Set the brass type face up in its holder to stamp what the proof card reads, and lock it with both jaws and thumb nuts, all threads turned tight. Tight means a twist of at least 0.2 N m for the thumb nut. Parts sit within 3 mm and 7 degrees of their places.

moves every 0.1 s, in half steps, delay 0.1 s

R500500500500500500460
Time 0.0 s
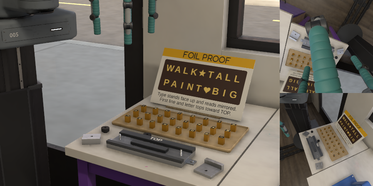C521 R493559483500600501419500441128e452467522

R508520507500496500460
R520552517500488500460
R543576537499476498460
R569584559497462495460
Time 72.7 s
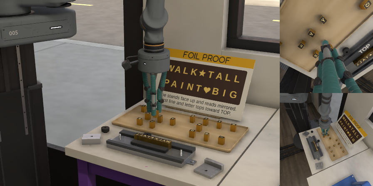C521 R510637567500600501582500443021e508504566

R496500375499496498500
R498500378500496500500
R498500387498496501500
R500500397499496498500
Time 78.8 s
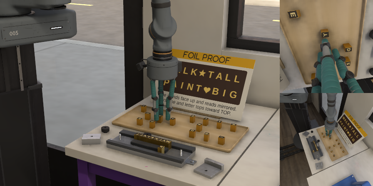C521 R517647580499600500509500400026e505515576

hold
R500500500
hold
R500500500500500500495
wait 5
R498482501
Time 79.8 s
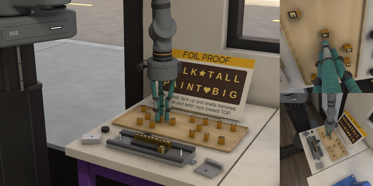C521 R517647580500600500509500400020e505515576

R498464501
R499454498500504500500
R499456494500510500500
R497472481500530500500
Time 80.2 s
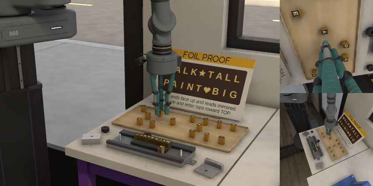C521 R517641580500600500507500400020e503509575

R494492465500554500500
R490500449501580502500
R488502439501598502500
R490500434500606500500
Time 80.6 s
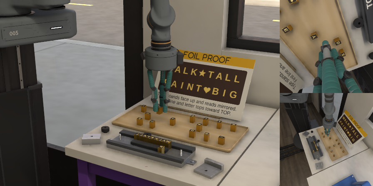C521 R516637573500600500468500405020e503505570

R487500433500608500500
R487500433500608500500
R487500433500608500500e482500436
R485500434500608500500
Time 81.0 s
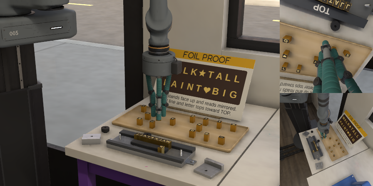C521 R514637559500600500409500459020e504505557

R484500432500608500500
R490500434500608500500e485500438
R488502435500606500500e479502439
R485500434500606500500e490500444
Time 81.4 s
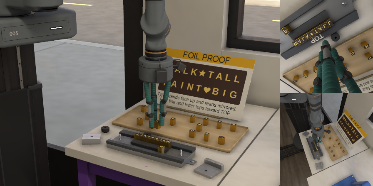C521 R511637544500600500408500540020e500505543

R488500435500604500500e495496445
R489500441500600500500e502500450
R489504445500592500500
R492510457500566500500
